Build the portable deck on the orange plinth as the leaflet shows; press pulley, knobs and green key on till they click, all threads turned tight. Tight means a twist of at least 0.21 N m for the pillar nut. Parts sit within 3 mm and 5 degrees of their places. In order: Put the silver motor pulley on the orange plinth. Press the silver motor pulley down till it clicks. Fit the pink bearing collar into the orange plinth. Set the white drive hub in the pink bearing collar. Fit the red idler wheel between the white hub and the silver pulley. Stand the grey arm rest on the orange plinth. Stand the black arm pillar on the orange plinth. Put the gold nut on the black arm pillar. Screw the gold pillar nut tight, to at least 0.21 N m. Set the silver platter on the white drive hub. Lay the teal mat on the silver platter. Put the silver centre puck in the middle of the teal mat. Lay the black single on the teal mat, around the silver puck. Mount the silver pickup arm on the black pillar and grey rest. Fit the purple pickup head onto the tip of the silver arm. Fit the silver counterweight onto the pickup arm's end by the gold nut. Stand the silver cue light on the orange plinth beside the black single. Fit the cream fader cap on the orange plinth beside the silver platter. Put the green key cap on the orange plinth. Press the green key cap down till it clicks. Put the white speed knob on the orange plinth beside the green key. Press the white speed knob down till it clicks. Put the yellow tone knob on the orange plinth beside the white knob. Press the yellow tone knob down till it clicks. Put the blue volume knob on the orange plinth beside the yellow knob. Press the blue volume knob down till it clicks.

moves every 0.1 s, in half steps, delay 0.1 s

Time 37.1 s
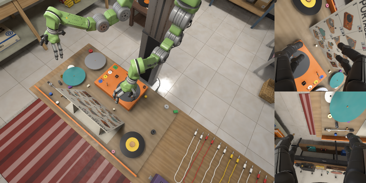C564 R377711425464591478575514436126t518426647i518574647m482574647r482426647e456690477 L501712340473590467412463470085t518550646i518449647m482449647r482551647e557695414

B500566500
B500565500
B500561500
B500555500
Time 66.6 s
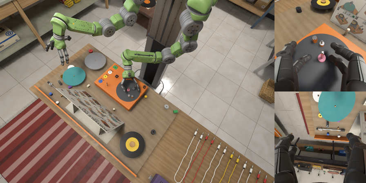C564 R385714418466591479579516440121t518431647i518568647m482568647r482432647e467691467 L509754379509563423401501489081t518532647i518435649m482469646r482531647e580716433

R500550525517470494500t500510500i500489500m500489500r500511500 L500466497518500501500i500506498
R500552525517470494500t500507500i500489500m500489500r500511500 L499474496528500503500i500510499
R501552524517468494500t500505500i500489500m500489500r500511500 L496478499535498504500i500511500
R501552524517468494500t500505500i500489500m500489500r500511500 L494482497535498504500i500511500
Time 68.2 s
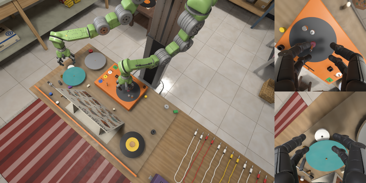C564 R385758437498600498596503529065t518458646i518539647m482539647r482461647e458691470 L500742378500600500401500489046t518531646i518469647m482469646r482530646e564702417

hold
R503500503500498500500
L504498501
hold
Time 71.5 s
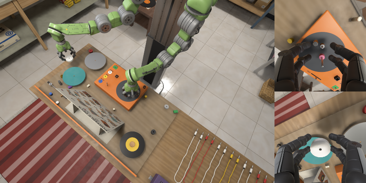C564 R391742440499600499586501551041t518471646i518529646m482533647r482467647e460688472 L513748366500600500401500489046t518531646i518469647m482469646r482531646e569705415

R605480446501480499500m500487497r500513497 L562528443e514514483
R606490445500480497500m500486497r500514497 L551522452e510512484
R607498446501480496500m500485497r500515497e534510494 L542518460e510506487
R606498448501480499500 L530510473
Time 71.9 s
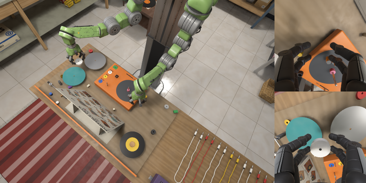C564 R412739430499600500578501562041t518471646i518529646m482533647r482467647e475690471 L524754354500600500401500489046t518531646i518469647m482469646r482531646e573707412

R607500446500482500500m500484496r500516496 L516506490
R607500446500482497500
R607498446500480497500m500483496r500517496
R606500448500480497500m500482495r500518495
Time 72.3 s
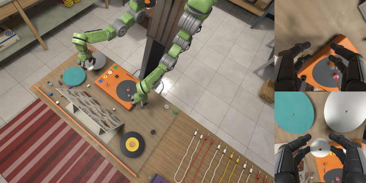C564 R433738419499600500570500572041t518471646i518529646m482533647r482467647e487693471 L527755352500600500401500489046t518531646i518469647m482469646r482531646e574707411

R606500448500480497500
R605500446500482500500m500481495r500519495
R605500446500482500500r500520495
R606500448500482497500m500480495
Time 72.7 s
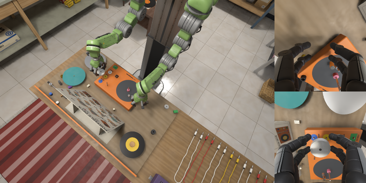C564 R454739407499600500559501581041t518471646i518529646m482532647r482467647e496695470 L527755352500600500401500489046t518531646i518469647m482469646r482531646e574707411

R605498449500480497500m500479495r500521495 L501498501
R605498449499480499500
R605498449499482499500m500478494r500522494
R602498449499482499500r500523494
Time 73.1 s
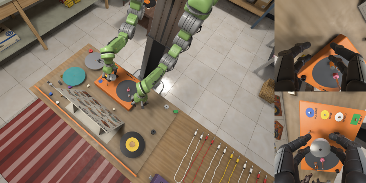C564 R476739396499600500548500588041t518471646i518529646m482532647r482468647e502695467 L527755352500600500401500489046t518531646i518469647m482469646r482531646e574707411

R599498452499482499500m500477494
R590500455499482499500m500476494r500524494
R582500460499484499500m500476493
R565508469499488499500m500475493r500525493
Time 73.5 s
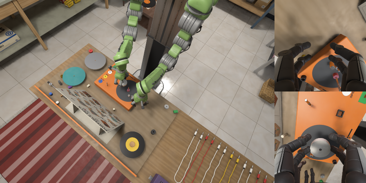C564 R495739386499600501536500593041t518471646i518529646m482532647r482468647e508695461 L527755352500600500401500489046t518531646i518469647m482469646r482531646e574707411

R547518479
R527520490499498499500m500474493r500526493
R511510497r500527493
Rm500473492
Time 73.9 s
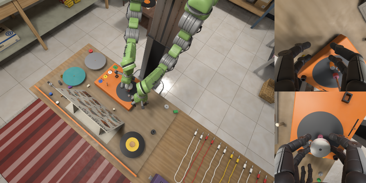C564 R504742382499600500532500595041t518471646i518529646m482532647r482468647e511696457 L527755352500600500401500489046t518531646i518469647m482469646r482531646e574707411

Rm500472492r500528492
hold
Rm500471491
Rr500529491
R497498503m500470491 L497498503
R496498504r500530491
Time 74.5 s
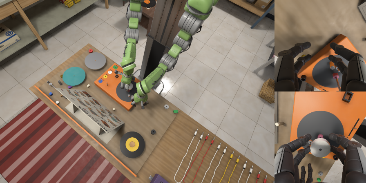C564 R504742382500600500532500595041t518471646i518529646m482532647r482468647e511697457 L527755352500600500401500489046t518531646i518469647m482469646r482531646e574707411

Rm500469490
Rr500531490
Rm500468490r500532490
hold
R500504503m500467489
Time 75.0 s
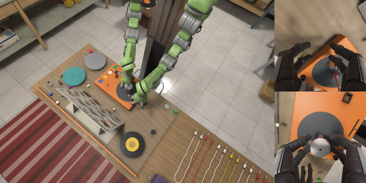C564 R503742382500600500532500595041t518471646i518529646m482532647r482468647e511697457 L527755352500600500401500489046t518531646i518469647m482469646r482531646e574707411

R500508503r500533489
R500510503m500466489
R500508503r500534488
R500508503m500465488
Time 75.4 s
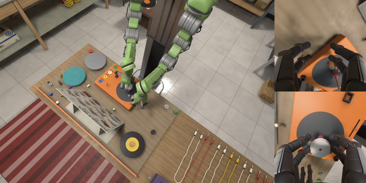C564 R503744382500600500532500595041t518471646i518529646m482532647r482468647e511697457 L527755352500600500401500489046t518531646i518469647m482469646r482531646e574707411

R500510503r500535488
R500510503
R500510503m500464487r500536487
R500510503
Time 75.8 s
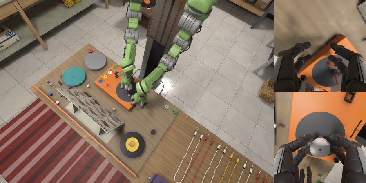C564 R503746382500600500532500595041t518471646i518529646m482532647r482468647e511698458 L527755352500600500401500489046t518531646i518469647m482469646r482531646e574707411

R501510501m500463487r500537487
R501510501r500537486
R500508503m500462486
R500510503r500538486
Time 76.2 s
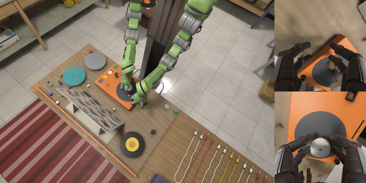C564 R503748382500600500532500595041t518471646i518529646m482532647r482468647e511700458 L527755352500600500401500489046t518531646i518469647m482469646r482531646e574707411

R500510503
R500510503m500461485r500539485
R500508503
R500510503
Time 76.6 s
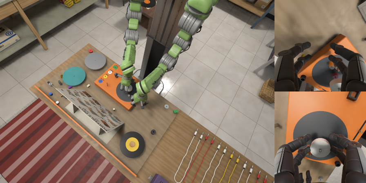C564 R503751382500600500532500595041t518471646i518529646m482532647r482468647e511701458 L527755352500600500401500489046t518531646i518469647m482469646r482531646e574707411

R500510503
R500510503r500539484
R500510503
R500510503
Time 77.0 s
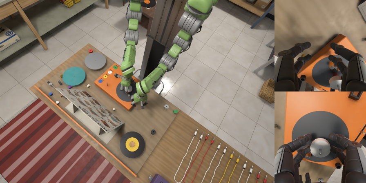C564 R503753382500600500532500595041t518471646i518529646m482532647r482468647e511702458 L527755352500600500401500489046t518531646i518469647m482469646r482531646e574707411

R500510503
R501510501
R501510501m500461484
hold
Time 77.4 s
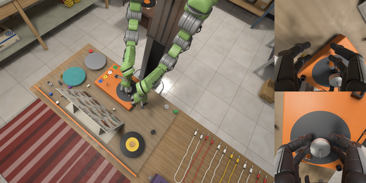C564 R503755382500600500532500595041t518471646i518529646m482532647r482468647e511702458 L527755352500600500401500489046t518531646i518469647m482469646r482531646e574707411

hold
R500498503
hold
Rt500496500i500504500m500464486r500536486
Rt500491500i500509500m500469488r500531488
Rt500489500i500511500m500472490r500527490
